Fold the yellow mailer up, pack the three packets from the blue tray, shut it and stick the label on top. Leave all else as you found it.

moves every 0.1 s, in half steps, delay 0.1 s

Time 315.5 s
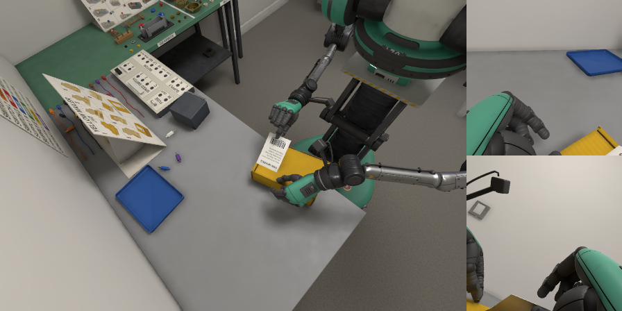C560 R520657355454549426464413465003t515534624i516561625m506543574r490540566l479539560e592656472 L516669318450573546569501573009t519469624i515433626m507456574r491460566l479461559e641639306

Lt481517500
Rt500499500 Lt481517500
Lt481517500
Rt500499500 Lt480517499
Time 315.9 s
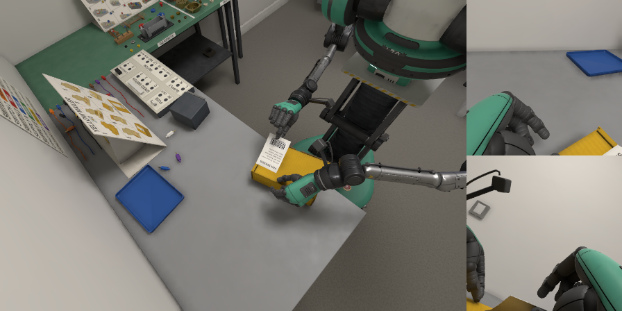C560 R520657354454549426464413465005t515533624i516561625m506543574r490540566l479539560e591656472 L516669318450573547569501573011t518471624i515433626m507456574r491460566l479461559e641639306

Lt480517499
R498492499 Lt480517499
R498476499
R501466498 Lt480517499
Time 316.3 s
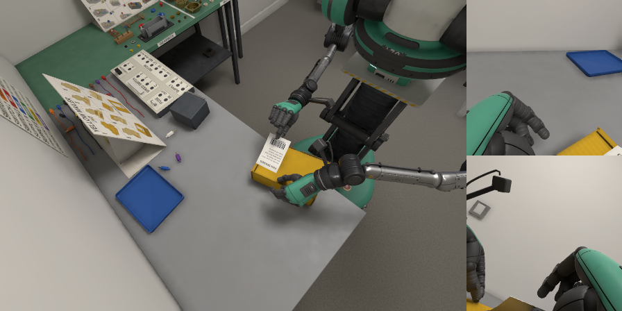C560 R520656354454549426464413465005t515532624i516561625m506543574r490540566l479539560e595656470 L515668318450573547569501573012t516472624i515433626m507456574r491460566l479461559e641639306

R501462498
R500470500t501500500 L507514501t479517499
L506500502
L504488501
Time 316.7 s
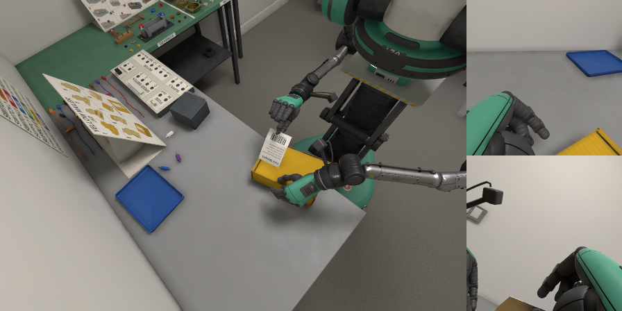C560 R520649354454549426464414465005t515532624i516561625m506543574r490540566l479539560e603655462 L516668318450573547569500573016t513476625i515433626m507456574r491460566l479461559e641639305

L504480501t485510498
L503478500t490503498
Lt504495500
R500498500 Lt514487501
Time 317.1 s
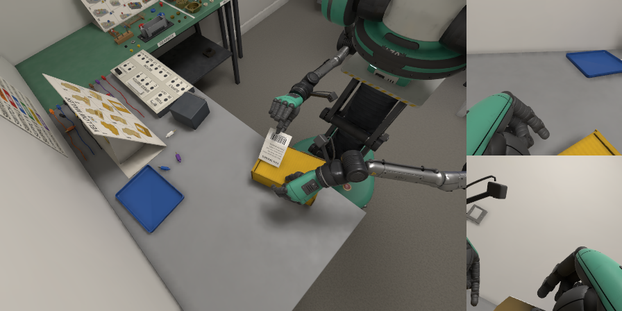C560 R520649354454549426464414465005t515532625i516561625m506543574r490540566l479539560e603655463 L516664319451574546569500573027t496487623i515433626m507456574r491460566l479461559e641638304

Lt517487501
Lt513490500
hold
Rt500501500
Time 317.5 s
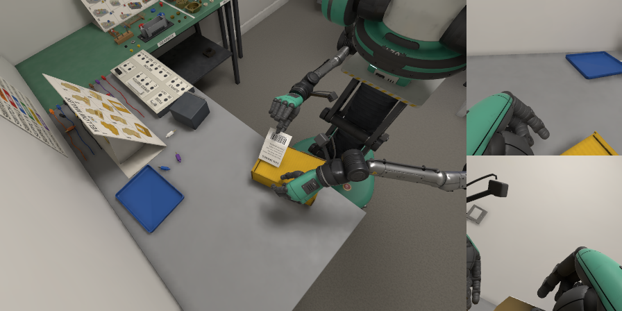C560 R520649354454549426464413465005t515532625i516561625m506543574r490540566l479539560e603655462 L516664319451574546569500572014t513473624i515433626m507456574r491460566l479461559e641638304

L499498502
hold
hold
Rt499500500
hold
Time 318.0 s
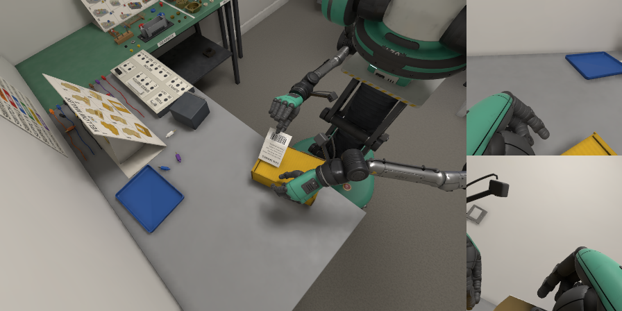C560 R520649354454549426464413465005t515533624i516561625m506543574r490540566l479539560e603655462 L516663319451574546569500572013t515472624i515433626m507456574r491460566l479461559e641638304

hold
Re492502506
Re483502514
R500500500e479502516
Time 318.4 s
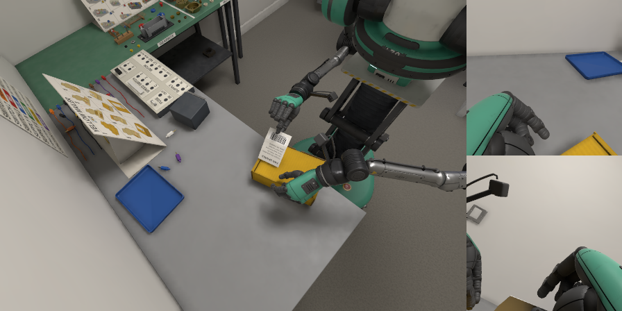C560 R520649354454549426464413465005t515533624i516561625m506543574r490540566l479539560e603655463 L516663319451574546569500572013t515472624i515433626m507456574r491460566l479461559e641638304

Rt500499499e483502514
Re485502511
R500500500t500499500e487502510
Re488502508
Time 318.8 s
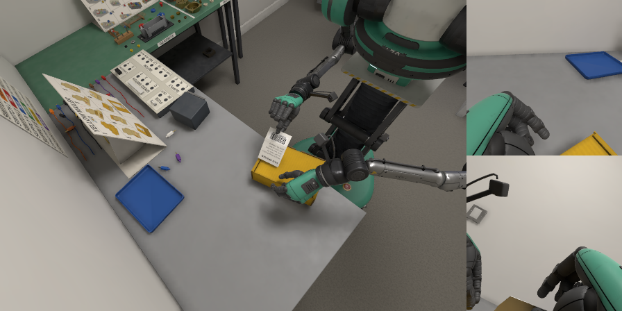C560 R520649354454549426464413465005t515532624i516561625m506543574r490540566l479539560e599656466 L516663319451574546569500572013t515472624i515433626m507456574r491460566l479461559e641638304

R500500500501500498500e489500507
Re492500506
Rt501500500
R499502502e492502506
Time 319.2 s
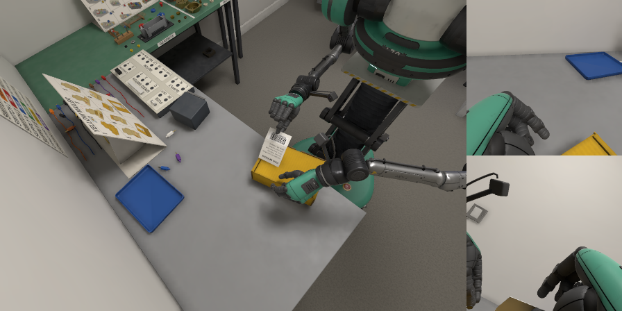C560 R520649354455549426464414465006t515532624i516561625m506543574r490540566l479539560e597656468 L516663319451574546569500572013t515472624i515433626m507456574r491460566l479461559e641638305

R499500502500502500500t501501500e488500508
Re488500508
R500498500
Re489500507
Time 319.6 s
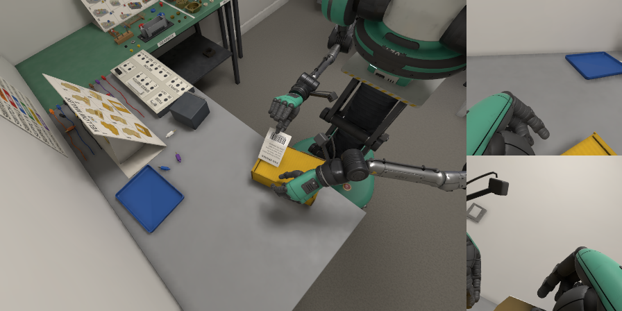C560 R520649354454549426464414465005t515532624i516561625m506543574r490540566l479539560e595656469 L516663319451574546569500572013t515472624i515433626m507456574r491460566l479461559e641638304

L502500501
R494496495e476506504 L523500516494500508500
R485490487e463512498 L550498534485500518500
R481484482e457514493 L565496546480502525500
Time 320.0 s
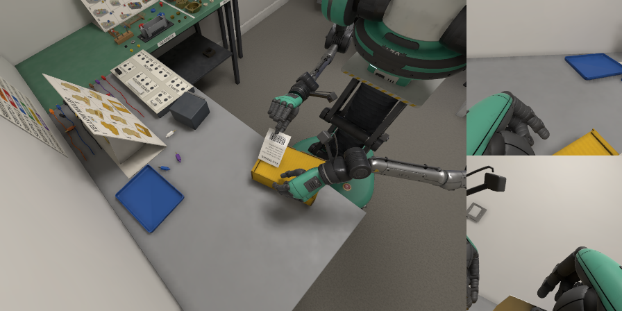C560 R518648353455550426464414465005t515533624i516561625m506543574r490540566l479539560e590657470 L521663322447573542569508572012t515472624i515433626m507456574r491460566l479461559e647640306

R481484482e459512490 L567494548480504527500
R481486482t499500500e462512489 L567496548480504527500
R483488483e463512488 L566498549480502527500
R489492488e475508492 L566502555477500528500
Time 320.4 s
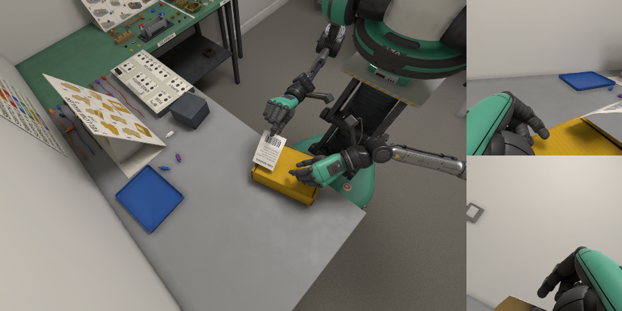C560 R515645349454550426464414465005t515533624i516561625m506543574r490540566l479539560e583659468 L533662329435569533566529569012t515472624i515433626m507456574r491460566l479461559e661644310

Re490502497 L568508559474498528500
R500496500 L568510562473496530500
Rt500499500 L565512562474496531500
L555522553479492519500e567522654
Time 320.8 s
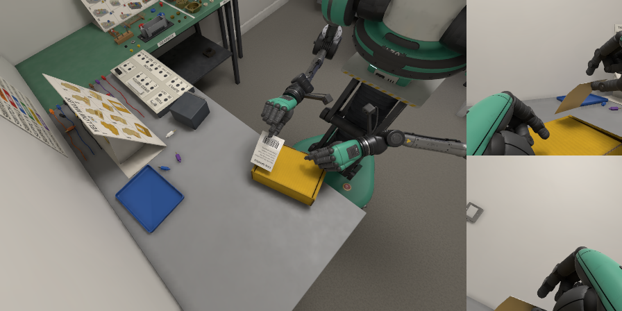C560 R514645348455550426464414464005t515532624i516561625m506543574r490540566l479539560e580660467 L548663342420557518555557562012t515472624i515433626m507456574r491460566l479461559e683652337

L541530539485486506500e542510634
L530532530487484500500
L527534527488482498500
L520534519491482495500
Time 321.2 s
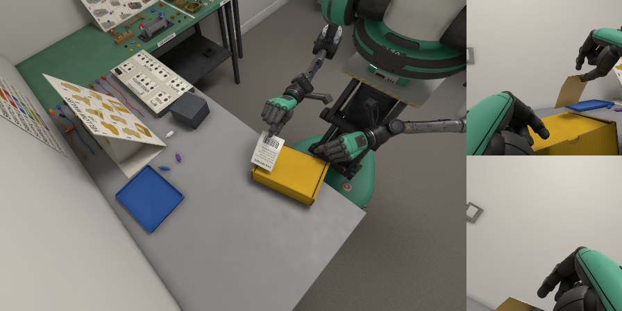C560 R514645348455550426464414464006t514532624i516561625m506543574r490540566l479539560e580660467 L555669348418557503547564561012t515472624i515433626m507456574r491460566l479461559e690653364

Rt501501500 L511534509492482494500
L503536503494482492500
L501536498494482492500
R495500496 L493524489495488493500
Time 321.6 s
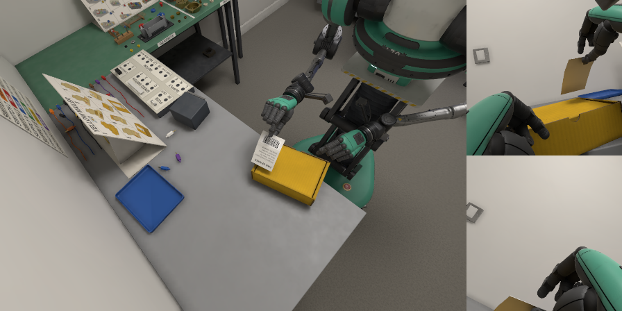C560 R514645348454550426464414465005t515532624i516561625m506543574r490540566l479539560e580660467 L557677348422562489542564564012t515472624i515433626m507456574r491460566l479461559e688653374

R492500494 L482508478
R490500490 L476500467
R489500488 L472498464
R489500488t500500501 L474498463500498500500
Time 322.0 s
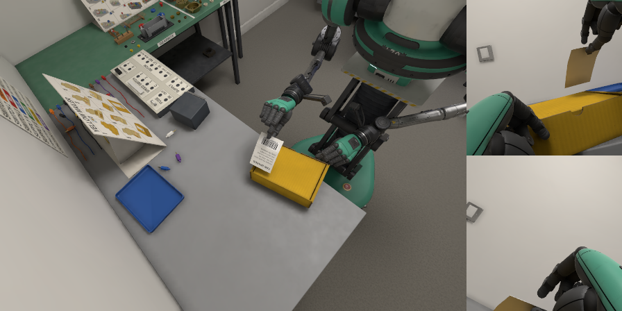C560 R512645346454549426464414465005t515532624i516561625m506543574r490540566l479539560e578661465 L553678342423563487542565564012t515472624i515434626m507456574r491460566l479461559e683656374

R489500491 L474498466
R489500491 L474498466i500500499
R490500490 L474500466
R490500490 L474500466
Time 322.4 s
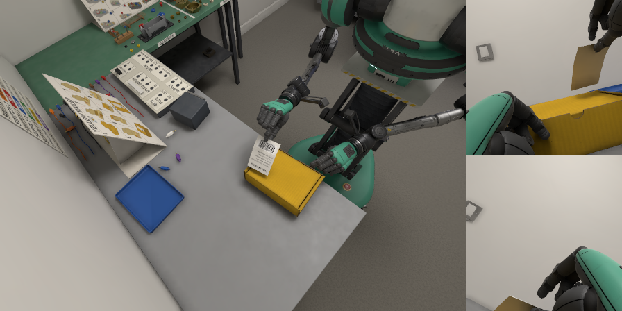C560 R510645344454550426464414464005t515532625i516561625m506543574r490540566l479539560e575662463 L547678335423563487541564564012t515472624i515435625m507456574r491460566l479461559e677659370

R490498490t500500499 L477498465i500499500
L493480481
R497500497 L510456500
L511430506e517494454
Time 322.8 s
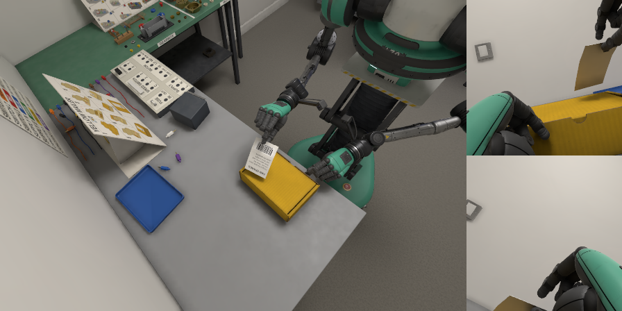C560 R509645343455550426464414464005t515533624i516561625m506543574r490540566l479539560e573662462 L545674331423563487541564564012t515472624i515435625m507456574r491460566l479461559e676660364

L500416497e503498437
L488428480509504495500
L481456463520508488500
L476474457527512483500
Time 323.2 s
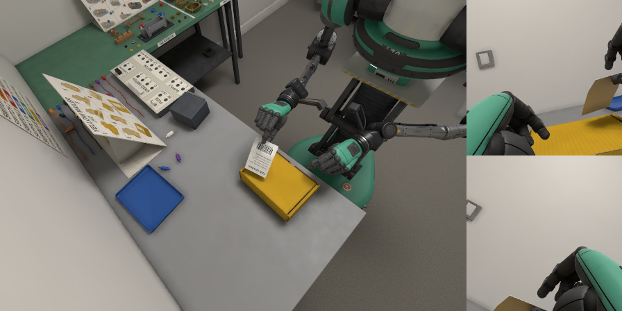C560 R509645343454550426464414465005t515532624i516561625m506543574r490540566l479539560e573662462 L544660328425566493545558567012t515472624i515434625m507456574r491460566l479461559e674659347

L475482456528512482500
L473484457528512482500
Rt499499500 L472486456528512482500
L470488455530512483500
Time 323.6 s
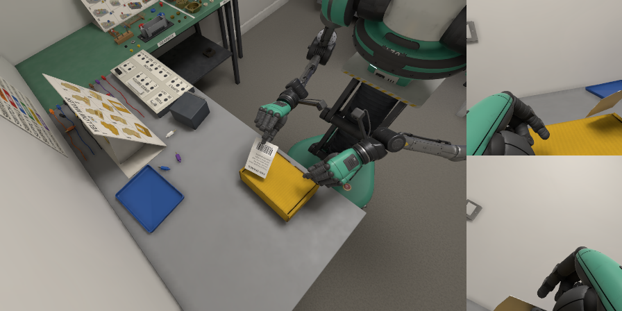C560 R509645343454550426464414465005t515532624i516561625m506543574r490540566l479539560e573662462 L538658320434574514558538572012t515472624i515434625m507456574r491460566l479461559e666654326

L469488456528512485500
L468490458528512485500
L468492458530512483500
Rt500501500 L466494459530512483500
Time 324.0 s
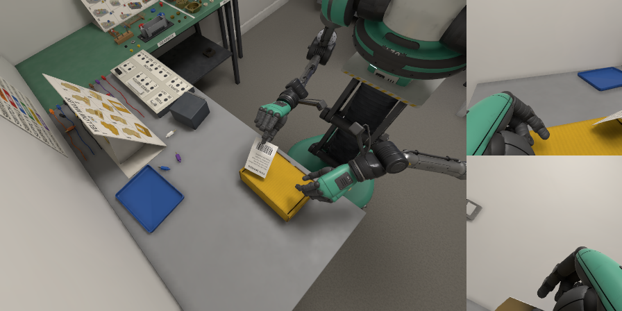C560 R509645343454550426464414465006t514531624i516561625m506543574r490540566l479539560e573662462 L532656312445576535568515572012t515472624i515434625m507456574r491460566l479461559e656647313

L468494460528512485500e449466461
L478494474519508490500e465476473
L492496488
Rt501500500
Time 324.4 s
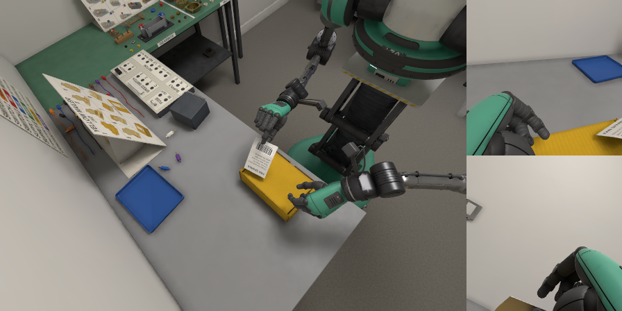C560 R508645343454550426464414464005t515532624i516561625m506543574r490540566l479539560e573662462 L527656307454574549573500569012t515472624i515434625m507456574r491460566l479461559e650642308

hold
hold
hold
hold
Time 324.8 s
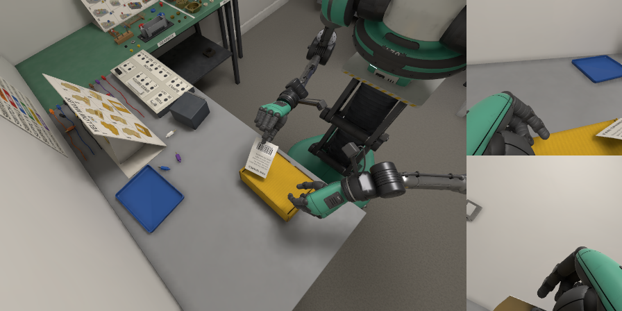C560 R509645343454550426464414465005t515532624i516561625m506543574r490540566l479539560e573662462 L527656307454574548572500569012t515472624i515434625m507456574r491460566l479461559e649642308

Re489498507
Re473494517
Re458490522 L499500502
Re448488525
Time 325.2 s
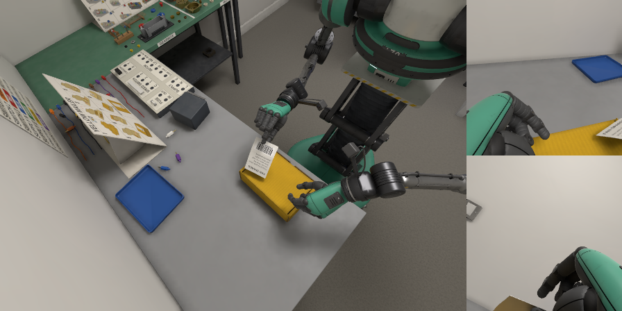C560 R509645343454550426464414464005t515532624i516561625m506543574r490540566l479539560e568661464 L527656307454574548572500569012t515472624i515434625m507456574r491460566l479461559e649642308

Re440484526
R501498498t499500500e431478526
R503498500499500502500e424470526
Re421464523
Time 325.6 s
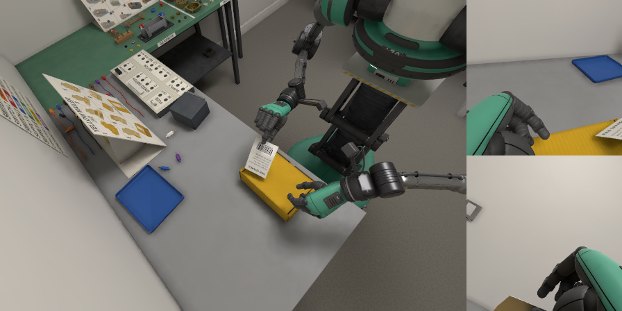C560 R509645343454549426464414465005t515532624i516561625m506543574r490540566l479539560e555657470 L527656307454574548572500569012t515472624i515434625m507456574r491460566l479461559e649642308

R505502494498504499500e435474506
R516510474498518496500e489514463
R529518456498532496500e545548420
R537520445498538496500e574554401
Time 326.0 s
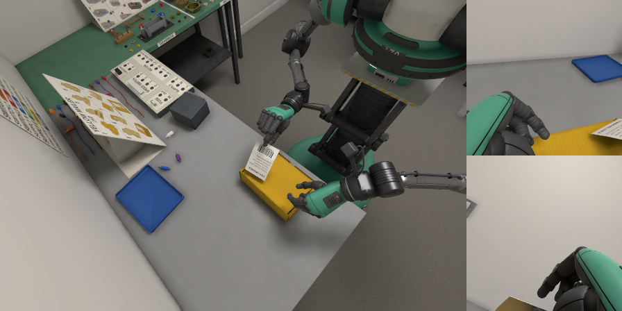C560 R511647338446549431459414470005t515532624i516561625m506543574r490540566l479539560e551658463 L527656307454574548572500569012t515472624i515434625m507456574r491460566l479461559e649642308

R540524452498532496500e570538412 L495500503t500498500i500502500
R534538481498518496500e548518461 L472508524t500496500
R524548509501506496500t501500500e525504505 L450516542t500500501i500498500
R517550520508502491500e515500520 L438518550500502500500t500499500i500501500
